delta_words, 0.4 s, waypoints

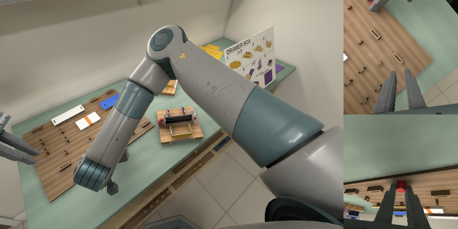R -226 550 312, -17 71 68, -97 0 -25, 20. L -436 455 216, 21 98 3, 17 0 -99, 18. Base. Camera 578, 0 76 65, 100 0 0

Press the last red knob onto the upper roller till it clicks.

R right 6 up 22 away 2 tipnear 1 cw 1 tipleft 1 close 20 L right 21 up 5 away 11 tipleft 1 B500500500
